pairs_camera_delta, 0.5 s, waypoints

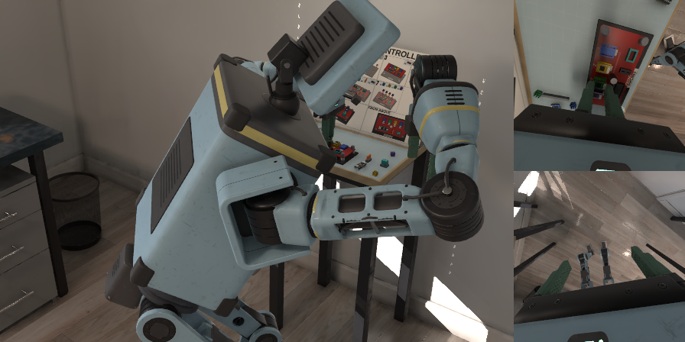R 353 -13 1381, 0 88 48, 12 48 -87, 110. L 225 -117 2053, 0 88 48, -61 38 -69, 20. Base. Camera 1757, 0 -88 -48

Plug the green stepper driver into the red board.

L: position x=+0 y=+4 z=+3 rotation rx=+0.1 ry=+0.5 rz=-0.8 grip=-8 | base forward=+0 left=+0 turn_left=+0.0
